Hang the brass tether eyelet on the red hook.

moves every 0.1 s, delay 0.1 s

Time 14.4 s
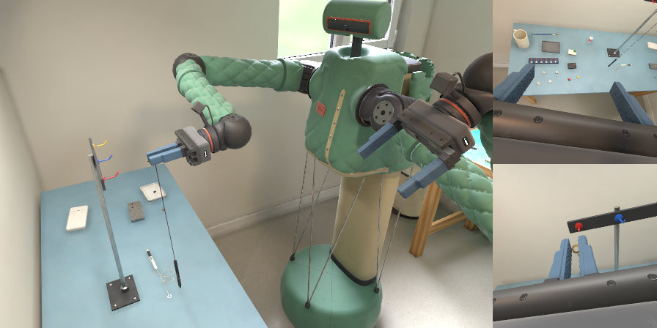C529 R444597429411510455454499589012e452583574 L554575375425564485478497597110e665642398

hold
hold
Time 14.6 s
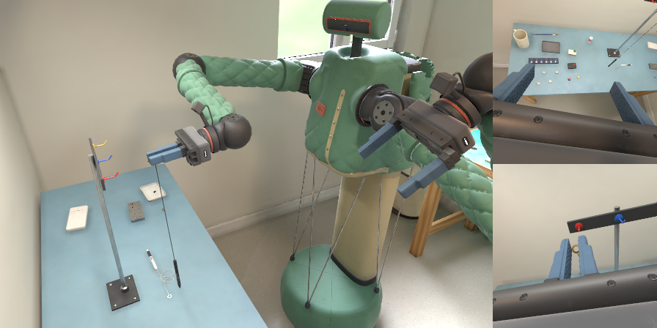C529 R444597429411510455454499589012e452583574 L554575375425564485478497597110e665642398

hold
hold
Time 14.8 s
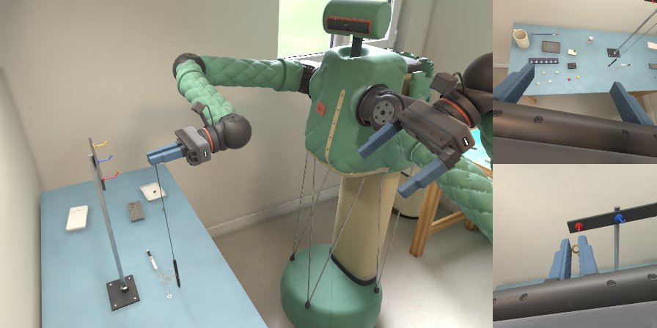C529 R444597429411510455454499589012e452583574 L554575375425564485478497597110e665642398

hold
hold
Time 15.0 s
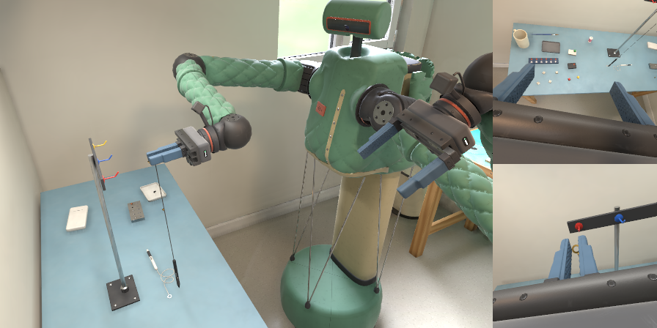C529 R444597429411510455454499589012e452583574 L554575375425564485478497597110e665642398

hold
hold
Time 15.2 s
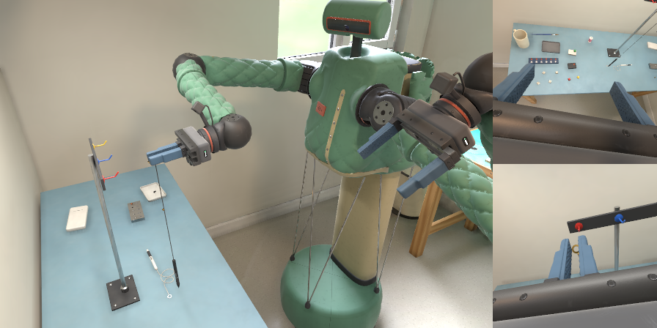C529 R444597429411510455454499589012e452583574 L554575375425564485478497597110e665642398

hold
hold
